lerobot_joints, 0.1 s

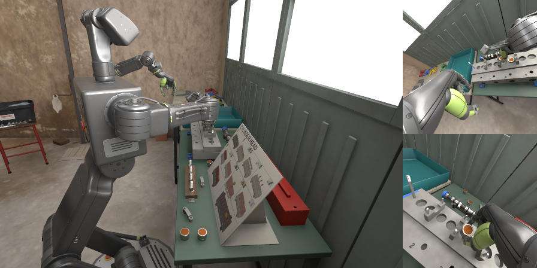R joints 85 -10 -95 61 46 -75 104, 586 155 966, 12 23 -97, 94 -33 3, 15, tips 15 26 124, 15 65 125, 7 45 62, -10 42 56, -22 42 51. L joints 102 81 -75 126 81 -84 45, 410 330 1139, 1 0 -100, -100 -1 -1, 25, tips 15 -19 124, 15 -75 125, 6 -44 74, -10 -40 66, -21 -39 60. Torso joints 449. Base. Camera -104 -747 1403, 53 75 -40, 82 -57 3
{"right_j1.pos": 84.9, "right_j2.pos": -10.4, "right_j3.pos": -94.5, "right_j4.pos": 60.9, "right_j5.pos": 46.4, "right_j6.pos": -74.6, "right_j7.pos": 103.7, "right_grip.pos": 15, "right_thumb_x.pos": 14.6, "right_thumb_y.pos": 25.5, "right_thumb_z.pos": 124.2, "right_index_x.pos": 15.0, "right_index_y.pos": 65.4, "right_index_z.pos": 125.2, "right_middle_x.pos": 6.8, "right_middle_y.pos": 45.2, "right_middle_z.pos": 62.4, "right_ring_x.pos": -10.4, "right_ring_y.pos": 42.1, "right_ring_z.pos": 56.3, "right_little_x.pos": -21.7, "right_little_y.pos": 41.7, "right_little_z.pos": 51.2, "left_j1.pos": 102.2, "left_j2.pos": 81.4, "left_j3.pos": -74.9, "left_j4.pos": 125.8, "left_j5.pos": 80.8, "left_j6.pos": -83.9, "left_j7.pos": 44.6, "left_grip.pos": 26, "left_thumb_x.pos": 14.8, "left_thumb_y.pos": -18.9, "left_thumb_z.pos": 123.9, "left_index_x.pos": 14.8, "left_index_y.pos": -74.5, "left_index_z.pos": 125.1, "left_middle_x.pos": 6.4, "left_middle_y.pos": -43.7, "left_middle_z.pos": 73.7, "left_ring_x.pos": -9.8, "left_ring_y.pos": -40.0, "left_ring_z.pos": 65.8, "left_little_x.pos": -21.5, "left_little_y.pos": -39.1, "left_little_z.pos": 59.7, "t1.pos": 449.2, "forward.pos": 0.0, "left.pos": 0.0, "turn_left.pos": 0.0}

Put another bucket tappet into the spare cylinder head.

{"right_j1.pos": 84.5, "right_j2.pos": -10.6, "right_j3.pos": -94.7, "right_j4.pos": 60.7, "right_j5.pos": 46.0, "right_j6.pos": -74.4, "right_j7.pos": 104.0, "right_grip.pos": 0, "right_thumb_x.pos": 16.2, "right_thumb_y.pos": 42.4, "right_thumb_z.pos": 119.7, "right_index_x.pos": 17.6, "right_index_y.pos": 48.9, "right_index_z.pos": 120.3, "right_middle_x.pos": 6.8, "right_middle_y.pos": 45.2, "right_middle_z.pos": 62.5, "right_ring_x.pos": -10.7, "right_ring_y.pos": 42.4, "right_ring_z.pos": 56.1, "right_little_x.pos": -21.3, "right_little_y.pos": 41.7, "right_little_z.pos": 51.1, "left_j1.pos": 102.2, "left_j2.pos": 81.4, "left_j3.pos": -74.9, "left_j4.pos": 125.8, "left_j5.pos": 80.9, "left_j6.pos": -83.9, "left_j7.pos": 44.6, "left_grip.pos": 26, "left_thumb_x.pos": 15.0, "left_thumb_y.pos": -18.4, "left_thumb_z.pos": 124.0, "left_index_x.pos": 14.8, "left_index_y.pos": -74.4, "left_index_z.pos": 125.1, "left_middle_x.pos": 6.4, "left_middle_y.pos": -43.7, "left_middle_z.pos": 73.9, "left_ring_x.pos": -9.9, "left_ring_y.pos": -40.1, "left_ring_z.pos": 65.2, "left_little_x.pos": -21.3, "left_little_y.pos": -39.1, "left_little_z.pos": 59.7, "t1.pos": 449.2, "forward.pos": -0.1, "left.pos": 0.0, "turn_left.pos": 0.0}
